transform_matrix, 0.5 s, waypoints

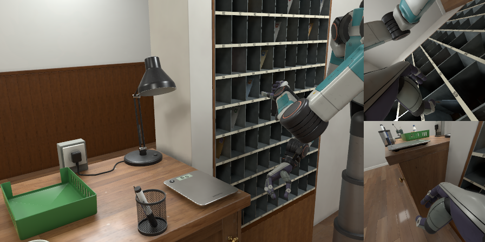R 264 -55 814, -10 67 -73, 99 0 -14, 30, tips 15 25 122, 21 70 123, 4 71 122, -12 71 120, -28 72 108. L 285 -322 1176, 61 -79 0, 79 61 0, 52, tips 15 -14 122, 21 -81 123, 4 -81 123, -12 -82 119, -27 -83 106. Camera 467 1091 1407, 15 -96 -25, -99 -14 -3
right matrix: 0.098 0.990 -0.103 0.264 0.741 -0.004 0.671 -0.055 0.664 -0.142 -0.734 0.814; gripper: 0.030; thumb: 0.015 0.025 0.122; index: 0.021 0.070 0.123; middle: 0.004 0.071 0.122; ring: -0.012 0.071 0.120; little: -0.028 0.072 0.108
left matrix: 0.004 0.793 0.609 0.285 -0.003 0.609 -0.793 -0.322 -1.000 0.001 0.005 1.176; gripper: 0.052; thumb: 0.015 -0.014 0.122; index: 0.021 -0.081 0.123; middle: 0.004 -0.081 0.123; ring: -0.012 -0.082 0.119; little: -0.027 -0.083 0.106

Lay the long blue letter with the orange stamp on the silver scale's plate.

right matrix: 0.100 0.990 -0.102 0.264 0.740 -0.006 0.673 -0.055 0.666 -0.143 -0.733 0.814; little: -0.028 0.073 0.108
left matrix: 0.003 0.758 0.652 0.339 -0.003 0.652 -0.758 -0.402 -1.000 0.001 0.004 1.177; index: 0.021 -0.082 0.123
